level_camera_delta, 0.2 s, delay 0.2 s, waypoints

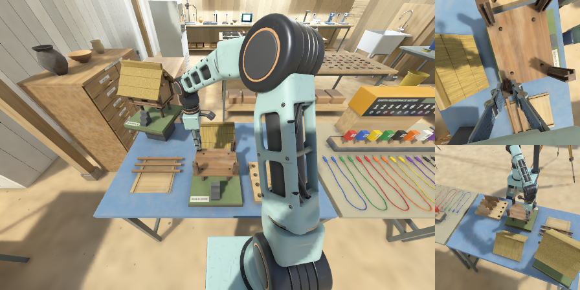R -92 501 483, 5 100 -2, 0 -2 -100, 22. Base. Head 0 47. Camera 652, 0 73 69, 100 0 0

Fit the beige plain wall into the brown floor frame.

R500503500500500500512 B500500500 E497500
